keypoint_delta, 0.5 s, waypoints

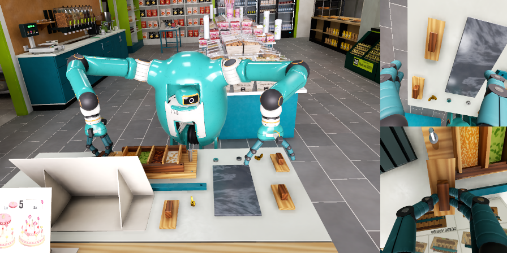R -404 565 1043, 3 100 -1, 98 -3 -17, 15, tips 0 -16 144, 12 16 146, -12 16 146. L 263 549 905, 3 100 1, -99 3 -12, 126, tips 0 87 138, 12 -85 140, -12 -85 140. Base. Camera 696, -2 40 91, 100 5 0

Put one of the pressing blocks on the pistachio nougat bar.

R595489552516500497488500507t500531481i500473487m500475488 L550517465500500522502499476t500501499i500500500m500500500 B500500500
